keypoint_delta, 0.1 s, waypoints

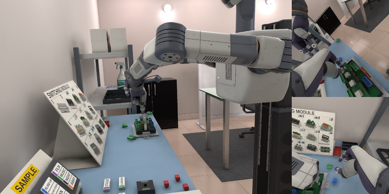R -89 186 1155, -8 86 -50, -99 -1 14, 10, tips 15 29 124, 15 65 126, 6 44 75, -10 40 66, -22 39 60. L -29 259 1053, -1 100 2, -9 2 -100, 0, tips 14 -39 124, 17 -50 125, 7 -44 67, -10 -41 60, -22 -40 54. Base. Camera 351, -1 18 98, 100 6 0

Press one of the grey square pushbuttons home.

R498500500500501500500501500t500500500i500499500m500500499r500500500l501500499 L499495503500499496500499496t501493499i500507498m500500500r499500499l501500499 B500500500
